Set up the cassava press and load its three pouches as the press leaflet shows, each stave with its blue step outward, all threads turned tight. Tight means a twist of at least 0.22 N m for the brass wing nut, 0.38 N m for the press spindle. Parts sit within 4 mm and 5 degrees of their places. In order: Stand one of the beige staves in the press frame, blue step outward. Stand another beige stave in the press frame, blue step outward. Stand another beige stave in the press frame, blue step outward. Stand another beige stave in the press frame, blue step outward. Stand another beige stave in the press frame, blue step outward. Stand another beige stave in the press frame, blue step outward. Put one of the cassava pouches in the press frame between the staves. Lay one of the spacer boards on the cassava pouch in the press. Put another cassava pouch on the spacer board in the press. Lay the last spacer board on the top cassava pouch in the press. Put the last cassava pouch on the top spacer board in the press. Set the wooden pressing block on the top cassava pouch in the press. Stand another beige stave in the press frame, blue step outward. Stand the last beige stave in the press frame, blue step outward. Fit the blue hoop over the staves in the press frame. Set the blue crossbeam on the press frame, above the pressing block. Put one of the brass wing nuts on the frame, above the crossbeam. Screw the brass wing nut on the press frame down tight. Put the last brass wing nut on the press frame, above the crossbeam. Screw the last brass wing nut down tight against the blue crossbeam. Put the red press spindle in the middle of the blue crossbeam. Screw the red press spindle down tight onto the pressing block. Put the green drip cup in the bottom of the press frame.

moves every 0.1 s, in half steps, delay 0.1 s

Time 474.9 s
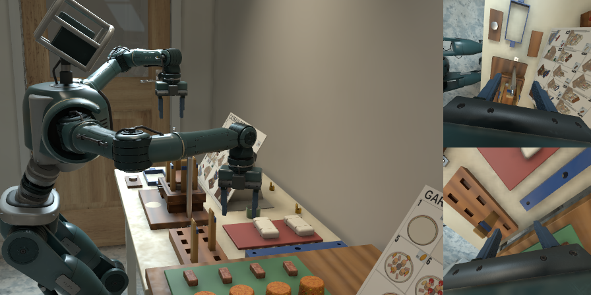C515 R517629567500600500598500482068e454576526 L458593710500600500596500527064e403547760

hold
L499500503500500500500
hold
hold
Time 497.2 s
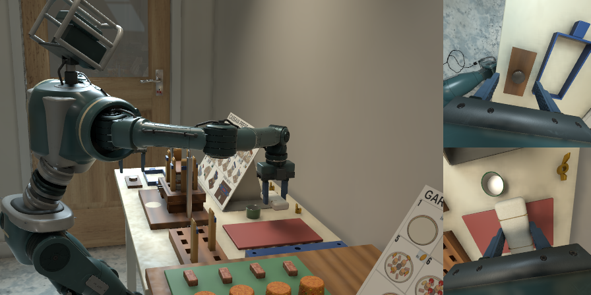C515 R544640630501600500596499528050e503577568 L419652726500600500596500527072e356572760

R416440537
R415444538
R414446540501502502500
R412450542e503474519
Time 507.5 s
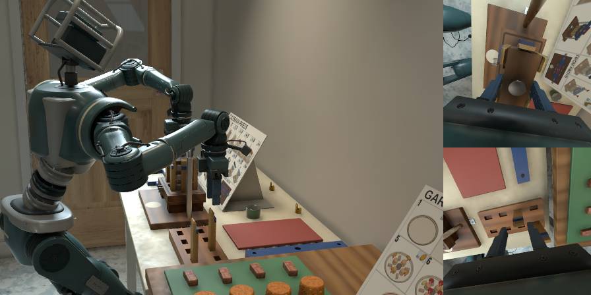C515 R500622573500600500526500404042e451584519 L471619663500600500597500526064e422554719

hold
R502510499 L498488501
R503526498 L498468504
R502538496 L492448520
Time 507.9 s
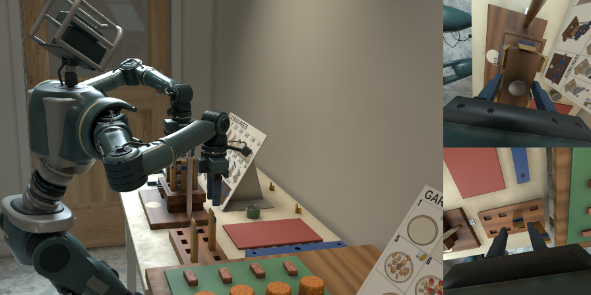C515 R500623573500600500527500404042e451584519 L471618663500600500597500526064e422554719

R501544497 L482438545
R500540500 L472440569500500500540
R500532500 L467448584
R500522500500500500477 L463458589
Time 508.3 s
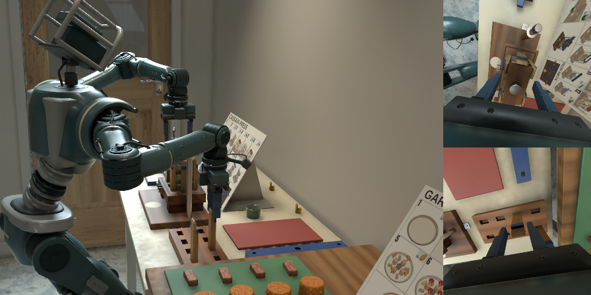C515 R500632572500600500526500404042e450583518 L466604676501600500597499526077e412548729

R500512500 L463464592e433488559
L461482593501498502500e432496557
L462504595e434510556
L463532592e438526555
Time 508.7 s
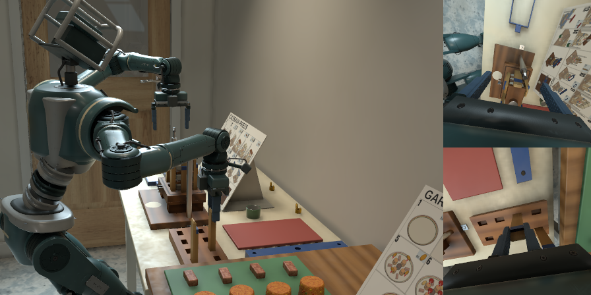C515 R500634572500600500526500404028e449583518 L458600695500600500596500527104e398548742

L466554583e444534549
L469570573
L472578567
L473582564
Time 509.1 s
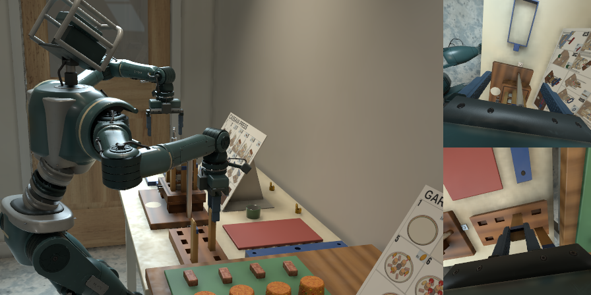C515 R500634572500600500526500404028e449583518 L452612709500600500596500527104e389553749

L474582563
L474582563
L473584561
L475586560e462538518
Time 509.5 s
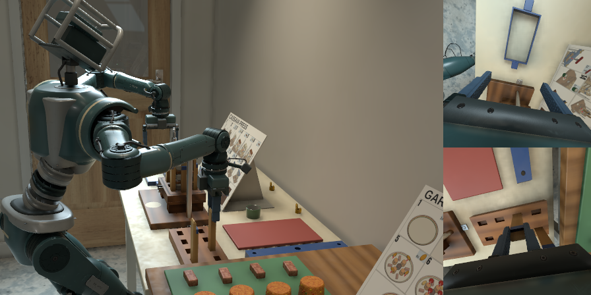C515 R500634572500600500526500404028e449583518 L446631724500600500596500527104e378566757

L477584559e464534514
L477582559
L476578554
L481562544
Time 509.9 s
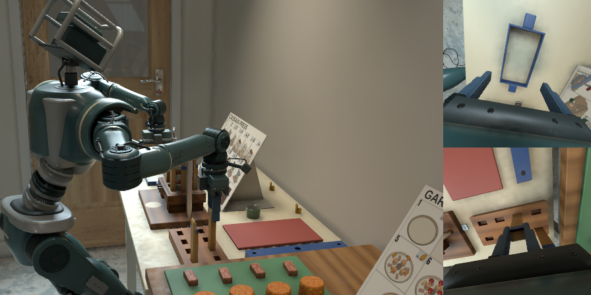C515 R500634572500600500526500404028e449583518 L441647735500600500596500527104e373572759

L488542529
L494524516
L497510507
hold
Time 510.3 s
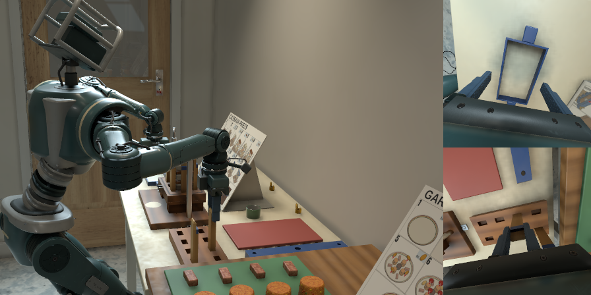C515 R500634572500600500526500404028e449583518 L439655740500600500596500527104e370576760

L500500500
hold
R500488500
R500468500
R512456514
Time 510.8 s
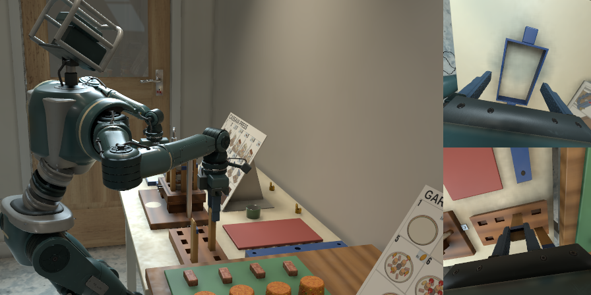C515 R500632572500600500526500404028e450583518 L439655741500600500596500527104e370577760

R534458537
R553468561
R560478576
R560482583
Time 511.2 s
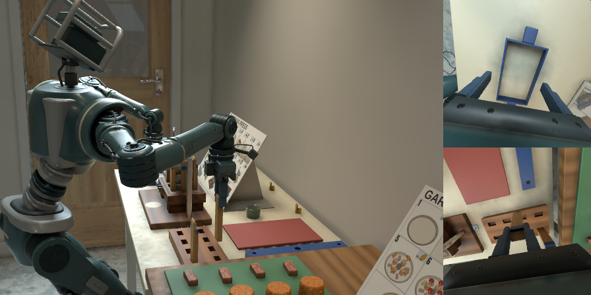C515 R508624581500600500527500404028e466581524 L439655741500600500596500527104e370576760

R558482587
R551480591
R544480595
R534478598499502498500e571482575 Le499500498
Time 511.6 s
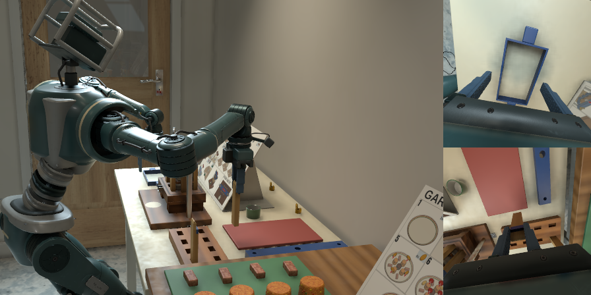C515 R519620600499600500527500404028e485579539 L439655741500600500596500527104e370576760

R523478600
R510476602
R495478602
R483476600502500499500
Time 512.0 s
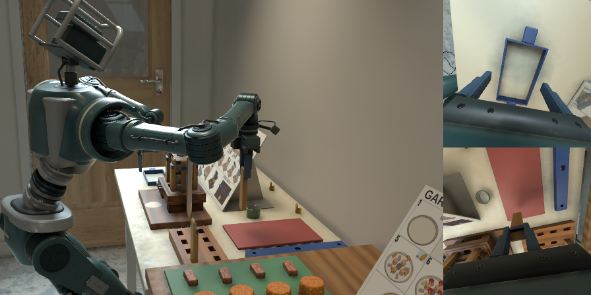C515 R523616618499600499526499403028e495576551 L439655741500600500596500527104e370576760

R468476596
R454476590
R445478587e523480574
R434478582e517474568
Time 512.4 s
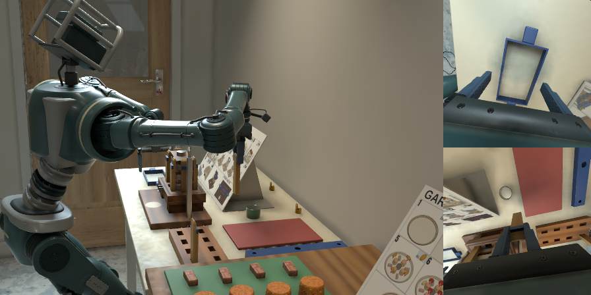C515 R516611641500600500526500403028e503572572 L439655741500600500596500527104e370576760

R427480575
R420482568
R417486563
R418496557
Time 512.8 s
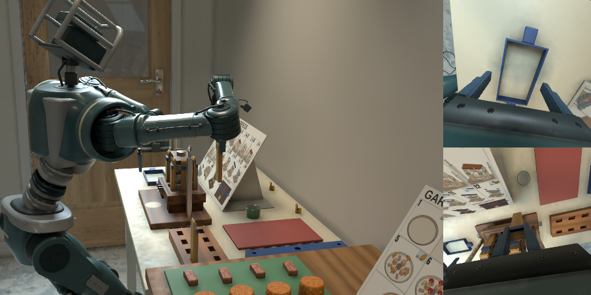C515 R502607655500600500526500403028e505568582 L439655741500600500596500527104e370577760

R424510548
R440522535
R463528520
R482524509
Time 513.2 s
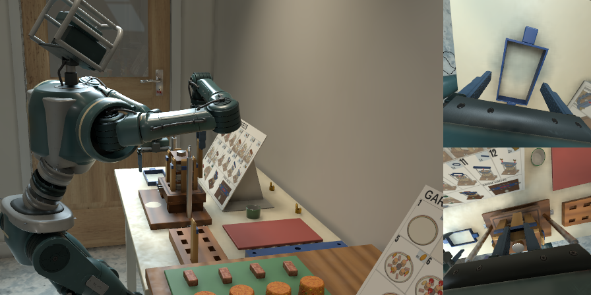C515 R487609665500600500526500403028e506567594 L439655741500600500596500527104e370577760

hold
hold
R500500500
hold
R494504499
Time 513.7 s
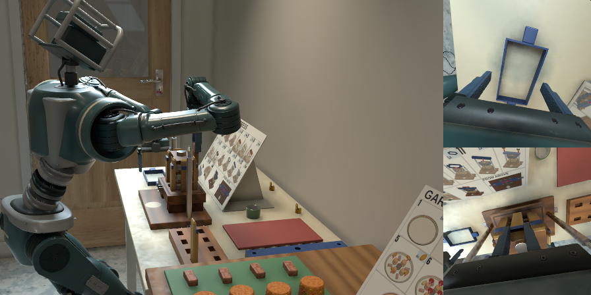C515 R484612666500600500526500403028e506568596 L439655741500600500596500527104e370577760

R486508497501500502500
R483514497
R488518496
R493524497
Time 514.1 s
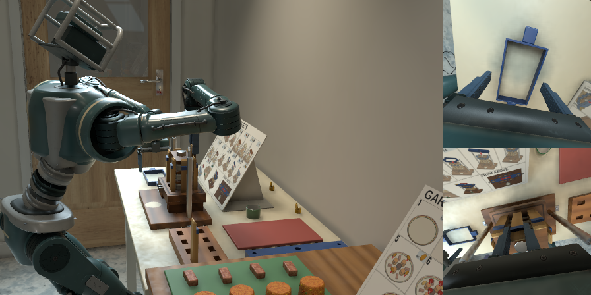C515 R482614666499600500526501403028e506570596 L439655741500600500596500527104e370577760

R497528499
R500526500
R500524500
R499518498
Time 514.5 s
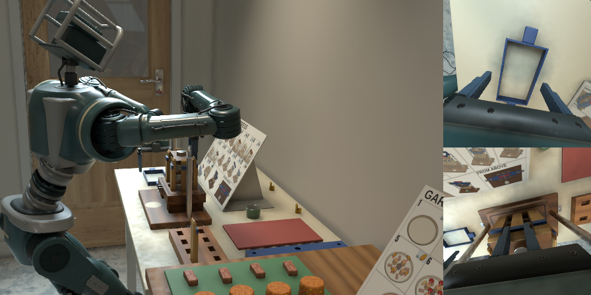C515 R482620666499600500526501403028e506572595 L439655741500600500596500527104e370577760

hold
hold
R500502500501500502510
R500502500501500502508
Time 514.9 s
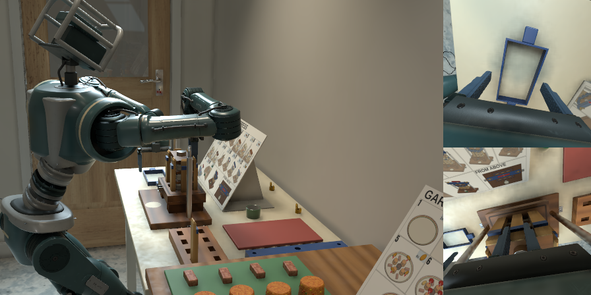C515 R482621666499600501526501403028e506573595 L439655741500600500596500527104e370577760

hold
hold
R500488500
R500464500
R504446492
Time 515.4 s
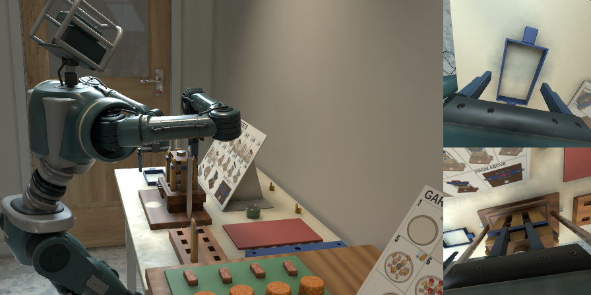C515 R482620666499600501526501403036e506573595 L439655741500600500596500527104e370577760

R512440475
R522456447
R532484418e491494415
R536506399497500499507
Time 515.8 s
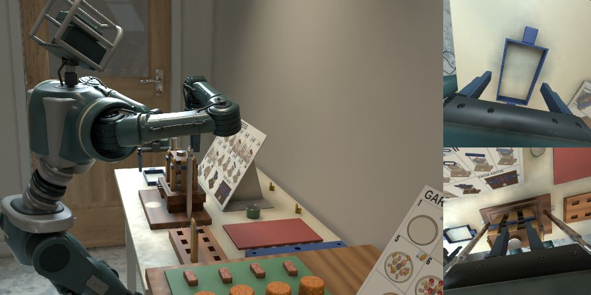C515 R484609660499600501526502403036e506569589 L439655741500600500596500527104e370577760

R535514393
R530514394
R526514391500500500500
R522514389
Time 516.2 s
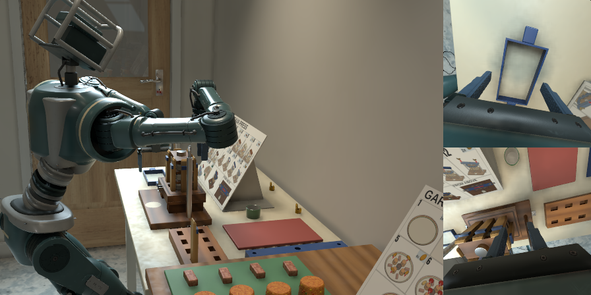C515 R492612636499600501526501403043e499573560 L439655741500600500596500527104e370577760

R518514390
R514512387
R510512388
R503514390
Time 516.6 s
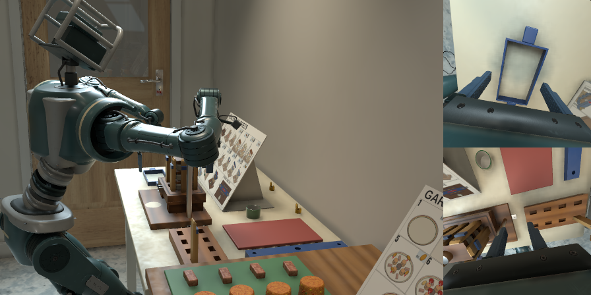C515 R495614615500600501526501403043e488577542 L439655741500600500596500527104e370577760

R499514390
R495514388e389524430
R491514388
R485516390500500500500e379512451
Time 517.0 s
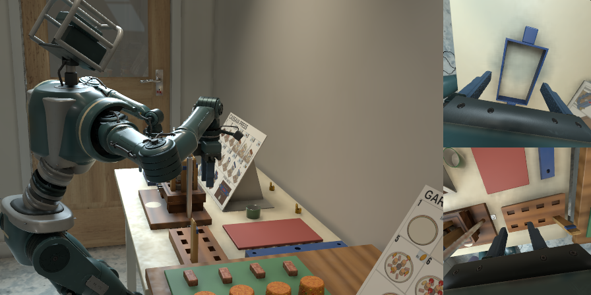C515 R495617591500600500526501403043e467581525 L439655741500600500596500527104e370577760

R480516391e369484458
R477514393e367464470 Le502500499
R476512398e382474485
R480510415
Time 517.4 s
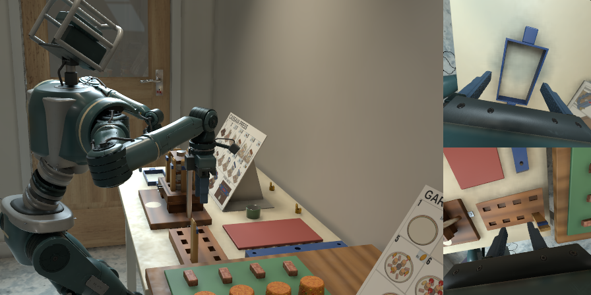C515 R491620568500600501526501403043e440580516 L439655741500600500596500527104e370576760

R483506439
R489504466
R496502486
hold
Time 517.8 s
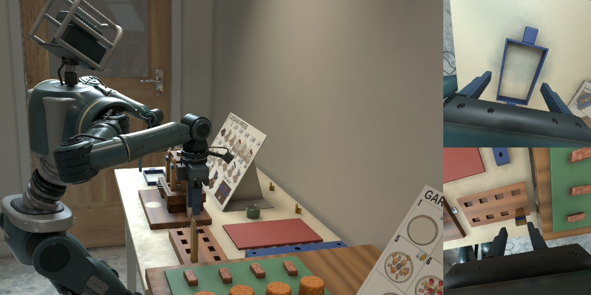C515 R487622554500600500526500403043e424579515 L439655741500600500596500527104e370576760

hold
hold
R508516497
R513532494
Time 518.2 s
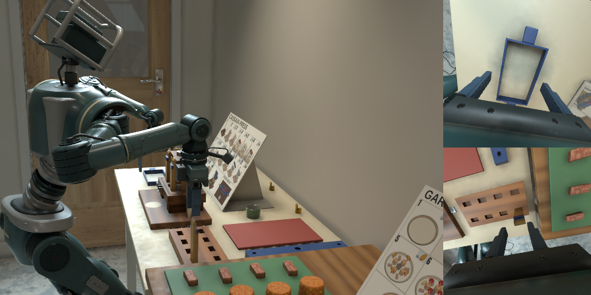C515 R487622554500600500526500403043e425579515 L439655741500600500596500527104e370576760

R509542496500498500500
R503542498e499510498
R500536500
R500528500500500500477
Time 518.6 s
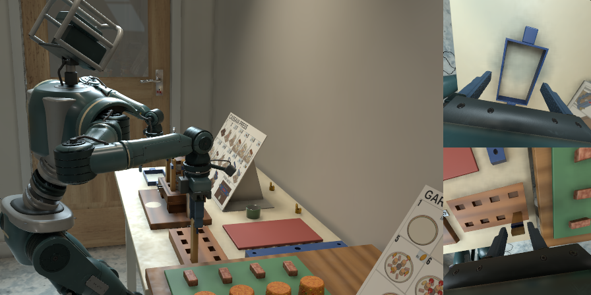C515 R489631553500600500526500404043e425580515 L439655741500600500596500527104e370576760

R500516500
R500508500
hold
hold
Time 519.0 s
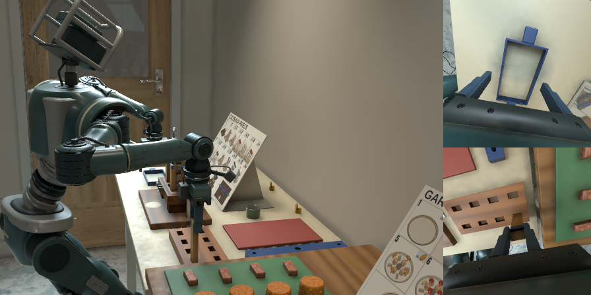C515 R489633553499600500526500404028e425580515 L439655741500600500596500527104e370576760

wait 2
R500478500
R501452502500498500500
R502426518500488500500
R504414536500474500500
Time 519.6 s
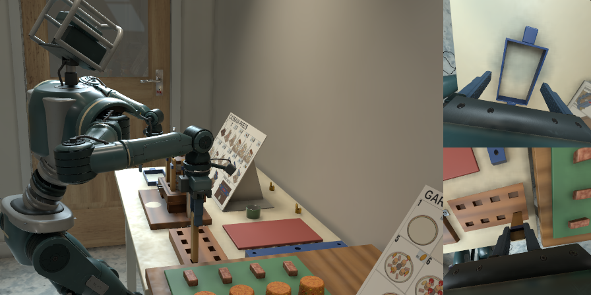C515 R489625555500600500530500404028e426579515 L439655740500600500596500527104e370576760

R503414558500454500500e549458501
R502422575500440500500e559438506
R501428588500432500500e571434513
R500430591500430500500e577442518
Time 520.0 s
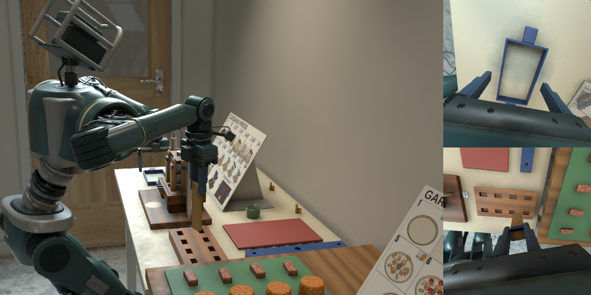C515 R490608569500600499564499423028e439568517 L439655741500600500596500527104e370576760

R497432589501430502500e584454526
R495432587501432502500e588464531
R495442573501442502500e580478531
R494454559501452502500e580502531
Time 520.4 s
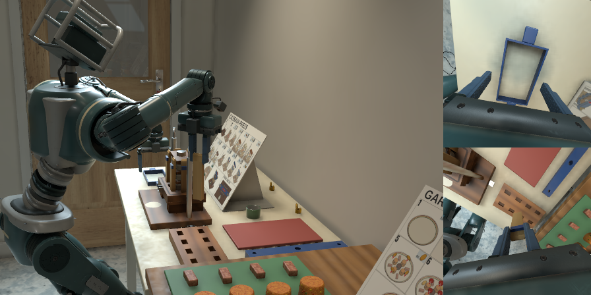C515 R489594587500600499592499461028e456560523 L439655741500600500596500527104e370576760

R494460552503460501500e580514533
R493462548503462501500e561496534
R492462546500462500500e526454528
R489460545500462500500e494418528
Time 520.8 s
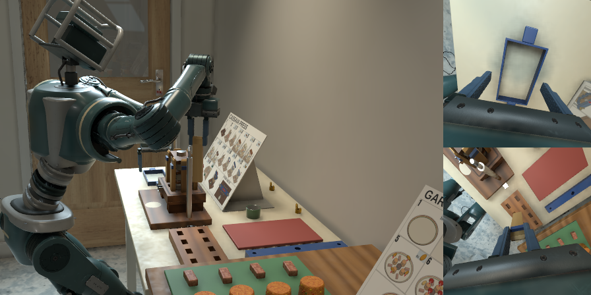C515 R487586597500600499599500489028e468558529 L439655740500600500596500527104e370576760

R491458547502460499500e485412532
R488448558502452499500e490410543
R484438573502440499500e496408558
R478432582502432499500
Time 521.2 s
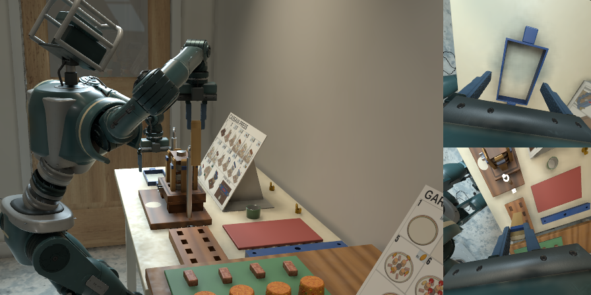C515 R485577607500600499598500518028e466543535 L439654740500600500596500527104e370576760

R474432584503428501500
R472444581501430502500
R471460582500430500500e516454571
R468480582502430499500e521466568
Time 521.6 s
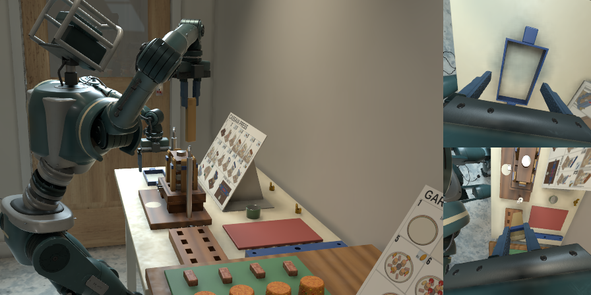C515 R479564625500600499576501565028e466527550 L439655740500600500596500527104e370576760

R464500579502430499500e519474564
R461520579502430499500
R458536578500430500500e529488569
R454550576500430500500e544502574
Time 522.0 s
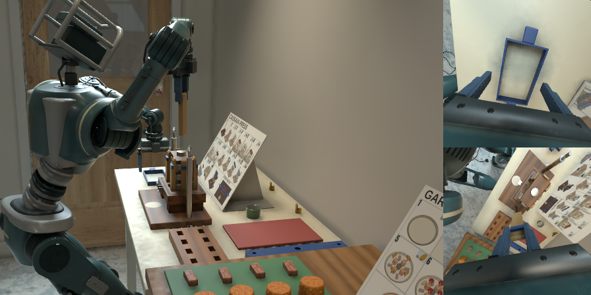C515 R471566641500600500535500594028e470521565 L439655741500600500596500527104e370576760

R455560573500432500500e555516579
R460576563502442499500e549520573
R467592551502452499500e546526566
R478602532500468500500e548538554
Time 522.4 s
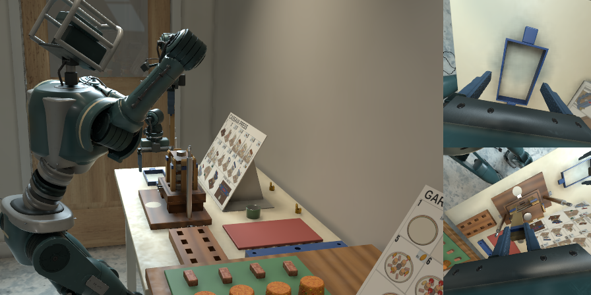C515 R461582657500600500486500599028e482524584 L439655741500600500596500527104e370576760

R486610519500482500500e555554547
R492610510500490500500e557564542
R493602504500492500500e553568537
R495578503e540560528
